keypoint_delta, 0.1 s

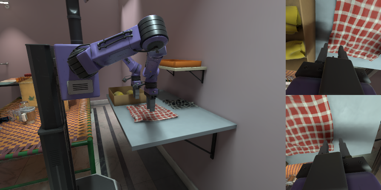R 43 304 835, 0 100 0, 32 0 -95, 37. L -52 305 1088, 0 100 0, 35 0 -94, 36. Base. Camera 1191, 0 26 97, 100 1 0

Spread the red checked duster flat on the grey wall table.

R448513503505500502496501499 L464512488496500498500500499 B500500500
